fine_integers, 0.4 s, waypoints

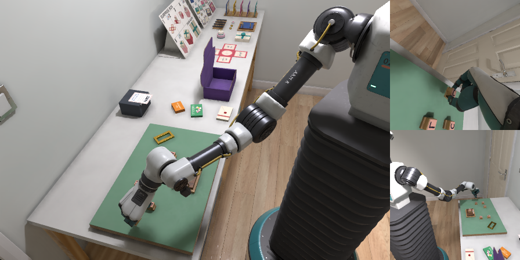R 639 -387 80, 12 -35 -93, 95 30 1, 8, tips 15 30 124, 16 62 126, 7 44 69, -10 40 61, -21 39 55. Base. Camera 778 72 847, -49 -54 -68, -72 70 -4
63927,-38723,8032,16664,22702,-3126,798,1519,3022,12419,1598,6231,12554,660,4409,6879,-977,4044,6079,-2076,3946,5502,0,0,0

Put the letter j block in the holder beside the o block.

63954,-38721,9056,16667,22714,-3136,0,1615,4171,12114,1740,5137,12239,662,4411,6489,-973,4136,5690,-2105,4044,5229,0,1,-1
